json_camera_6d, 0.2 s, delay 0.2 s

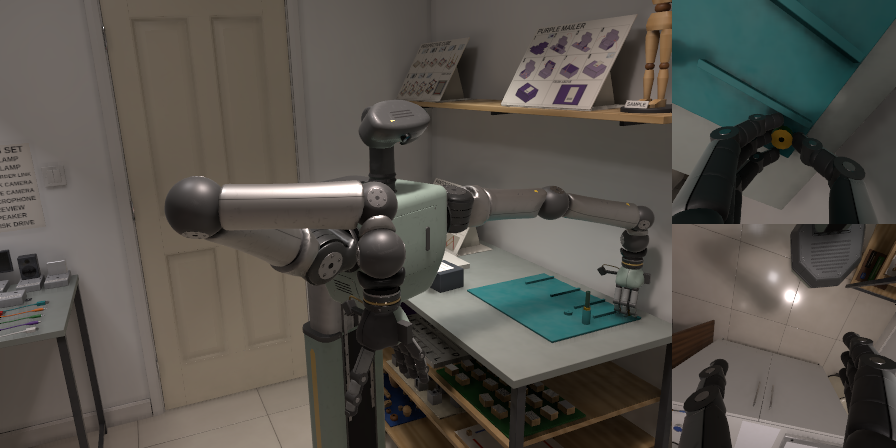R 80 270 894, 5 96 27, 75 -21 63, 126, tips 0 -75 145, 23 74 147, 0 74 147, -23 74 147. L 925 272 1713, 6 96 27, 68 -23 69, 19, tips 0 17 144, 23 -10 145, 0 -20 147, -23 -11 145. Base. Camera 800, -5 -96 -27
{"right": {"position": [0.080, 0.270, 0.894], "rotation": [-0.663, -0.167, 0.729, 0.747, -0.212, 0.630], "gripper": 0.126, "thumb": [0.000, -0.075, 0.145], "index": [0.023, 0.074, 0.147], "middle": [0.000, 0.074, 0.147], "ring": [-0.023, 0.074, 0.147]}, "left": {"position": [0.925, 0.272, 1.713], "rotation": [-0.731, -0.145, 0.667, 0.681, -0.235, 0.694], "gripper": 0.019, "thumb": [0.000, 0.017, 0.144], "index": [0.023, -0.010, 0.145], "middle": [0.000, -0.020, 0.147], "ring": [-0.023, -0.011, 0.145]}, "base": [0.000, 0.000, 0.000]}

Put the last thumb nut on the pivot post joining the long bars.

{"right": {"position": [0.080, 0.269, 0.894], "rotation": [-0.663, -0.167, 0.730, 0.747, -0.213, 0.630], "gripper": 0.126, "thumb": [0.000, -0.075, 0.145], "index": [0.023, 0.074, 0.147], "middle": [0.000, 0.074, 0.147], "ring": [-0.023, 0.074, 0.147]}, "left": {"position": [0.926, 0.267, 1.712], "rotation": [-0.730, -0.145, 0.668, 0.681, -0.235, 0.694], "gripper": 0.005, "thumb": [0.000, 0.015, 0.143], "index": [0.023, -0.012, 0.146], "middle": [0.000, -0.012, 0.145], "ring": [-0.023, -0.013, 0.146]}, "base": [0.000, 0.000, 0.000]}
